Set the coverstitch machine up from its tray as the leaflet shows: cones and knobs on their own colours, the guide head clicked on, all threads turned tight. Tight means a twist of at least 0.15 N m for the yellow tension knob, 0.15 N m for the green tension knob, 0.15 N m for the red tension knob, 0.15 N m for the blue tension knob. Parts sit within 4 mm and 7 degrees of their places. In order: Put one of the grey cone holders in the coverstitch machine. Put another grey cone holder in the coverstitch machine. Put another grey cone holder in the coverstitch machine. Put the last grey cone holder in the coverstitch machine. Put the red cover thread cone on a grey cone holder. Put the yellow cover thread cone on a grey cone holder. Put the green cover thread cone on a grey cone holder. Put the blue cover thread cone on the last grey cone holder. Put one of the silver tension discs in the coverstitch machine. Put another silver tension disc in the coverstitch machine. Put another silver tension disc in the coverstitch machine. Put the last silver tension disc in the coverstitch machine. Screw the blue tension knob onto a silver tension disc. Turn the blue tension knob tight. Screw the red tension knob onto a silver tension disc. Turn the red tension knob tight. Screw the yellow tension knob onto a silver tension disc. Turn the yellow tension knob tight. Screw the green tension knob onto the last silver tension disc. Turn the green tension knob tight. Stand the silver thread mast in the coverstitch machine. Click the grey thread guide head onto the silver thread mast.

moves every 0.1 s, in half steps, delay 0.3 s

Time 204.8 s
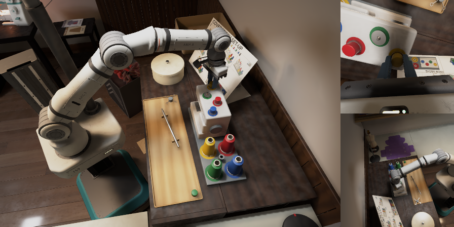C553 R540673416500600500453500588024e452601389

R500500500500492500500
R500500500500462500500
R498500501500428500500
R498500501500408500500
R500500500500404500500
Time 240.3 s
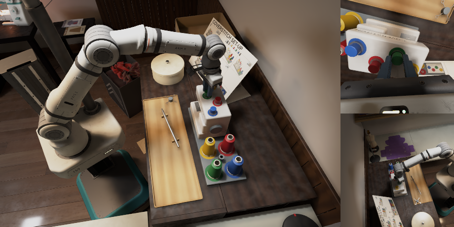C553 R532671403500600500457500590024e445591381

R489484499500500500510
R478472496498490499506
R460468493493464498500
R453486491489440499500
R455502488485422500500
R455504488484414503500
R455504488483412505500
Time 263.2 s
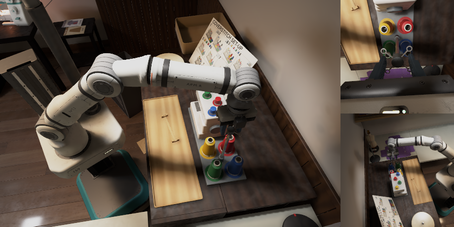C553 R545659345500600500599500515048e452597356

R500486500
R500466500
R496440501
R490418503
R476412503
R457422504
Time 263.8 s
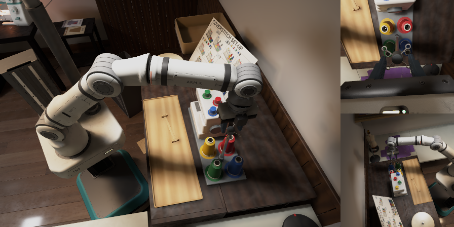C553 R545654345500600500599500515048e452597356

R447438505
R449458505
R466480504
R486494502
R498498501
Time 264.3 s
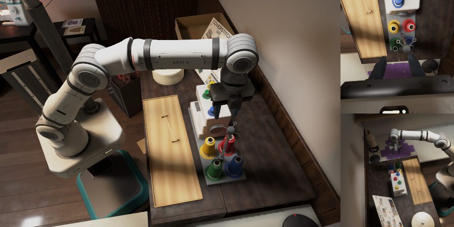C553 R535634346501600500599499515048e445590357

R500500500
hold
hold
hold
hold
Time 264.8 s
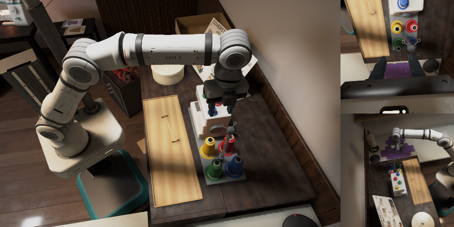C553 R532633346500600500599500515048e441586357

hold
hold
hold
hold
hold
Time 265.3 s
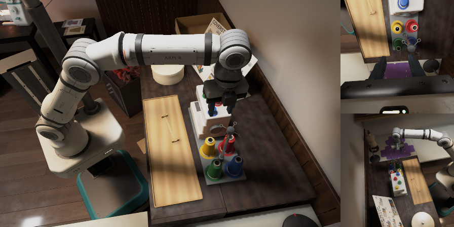C553 R532633346500600500599500515048e441586357

hold
hold
hold
hold
hold
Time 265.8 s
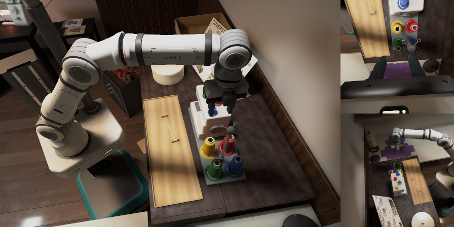C553 R532633346500600500599500515048e441586357

done
